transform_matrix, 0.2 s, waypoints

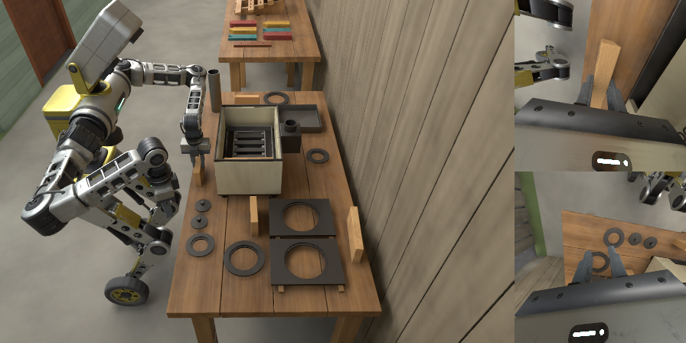R 329 -400 284, 0 0 -100, -40 92 0, 29. L 344 27 75, 0 0 -100, 100 0 0, 24. Base. Camera 590 -1090 1065, 0 73 -68, 100 0 -1
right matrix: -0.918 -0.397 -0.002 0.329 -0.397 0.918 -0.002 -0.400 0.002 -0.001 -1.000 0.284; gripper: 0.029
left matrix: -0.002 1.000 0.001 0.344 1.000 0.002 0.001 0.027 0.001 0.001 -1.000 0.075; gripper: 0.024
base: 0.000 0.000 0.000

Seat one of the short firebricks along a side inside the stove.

right matrix: -0.918 -0.397 -0.002 0.329 -0.397 0.918 -0.002 -0.400 0.003 -0.001 -1.000 0.284
left matrix: -0.002 1.000 -0.002 0.344 1.000 0.002 0.000 0.027 0.000 -0.002 -1.000 0.075; gripper: 0.000
